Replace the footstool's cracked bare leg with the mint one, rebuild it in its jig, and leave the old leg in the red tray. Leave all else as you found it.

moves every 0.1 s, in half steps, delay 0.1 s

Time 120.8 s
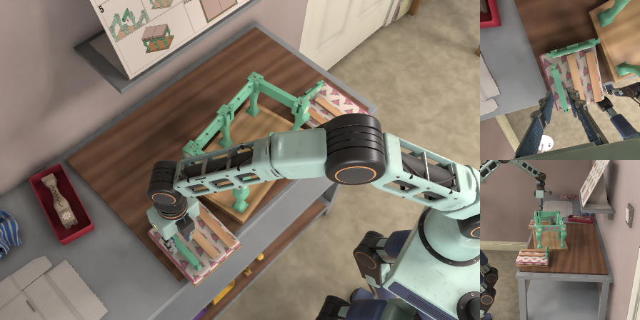C559 R467765356500600500573500568034e544655349

hold
hold
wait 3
R502500499
hold
R502500499
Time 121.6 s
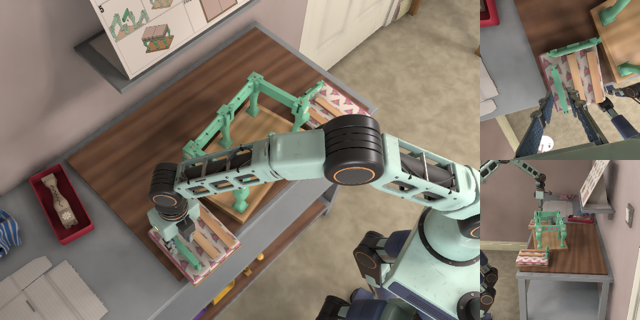C559 R467766356500600500573500568034e544655349

hold
hold
R503518500
R503536500
R500544500
R500538500
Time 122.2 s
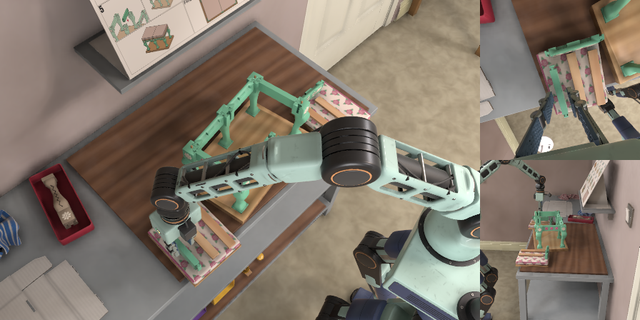C559 R467771356500600500573500568034e543657348

R500522500
hold
hold
R500500500500500500467
hold
hold
